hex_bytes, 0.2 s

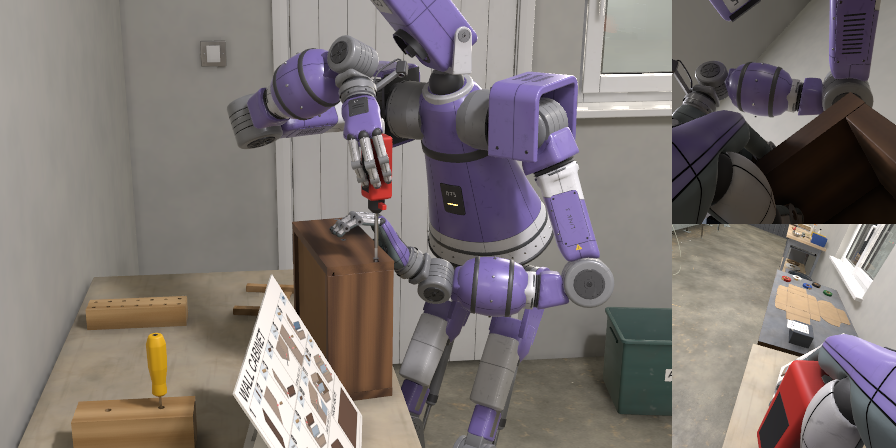R 75 378 1507, 24 97 -8, -13 -5 -99, 32, tips -4 21 121, 25 63 124, 6 73 126, -13 68 122. L 0 539 1676, -97 0 -25, 1 100 -5, 10, tips 16 -34 124, 22 -59 125, 4 -58 125, -13 -58 122. Base. Camera 791, 0 29 96, 100 1 0

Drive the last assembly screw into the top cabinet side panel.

80080080C800800800D30800800800800800800800800800800800800800800800800800800FFF800800800800800800800800800800800800800800800
